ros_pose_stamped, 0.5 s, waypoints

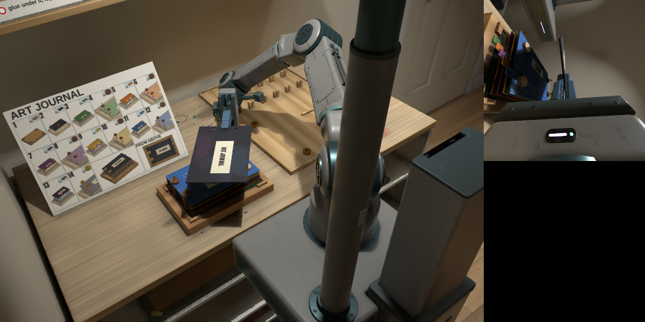R 470 41 159, -79 62 1, 3 2 100, 3. Base. Camera -355 493 863, 64 -39 -66, -56 -83 -5
pose: {position: {x: 0.4704, y: 0.0409, z: 0.1588}, orientation: {x: 0.297, y: -0.639, z: -0.634, w: 0.320}}
gripper: {position: 0.0026}
base: {forward: 0.0000, left: 0.0000, turn_left: 0.000}

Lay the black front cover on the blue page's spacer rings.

pose: {position: {x: 0.4520, y: 0.0750, z: 0.1562}, orientation: {x: 0.522, y: -0.618, z: -0.447, w: 0.382}}
gripper: {position: 0.0000}
